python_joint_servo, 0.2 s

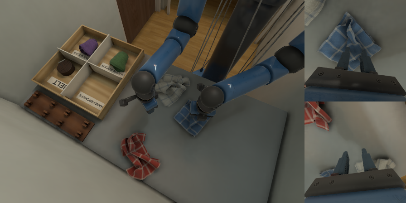R joints 1 8 96 0 -104 -151, 485 -219 87, 0 1 -100, -50 -87 -1, 37. L joints -35 5 90 0 -95 57, 398 -9 35, 0 0 -100, -37 93 0, 31. Torso joints 721. Base. Camera 665 -63 731, -30 -22 -93, -50 87 -4
right.servo_j([0.012, 0.141, 1.668, 0.006, -1.808, -2.630])
right.gripper.move(0.037)
left.servo_j([-0.613, 0.094, 1.565, 0.004, -1.662, 0.996])
left.gripper.move(0.031)
torso.move(0.721)
base.move(0.000, 0.000, 0.000)

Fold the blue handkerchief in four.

left.servo_j([-0.617, 0.094, 1.542, -0.005, -1.640, 0.991])
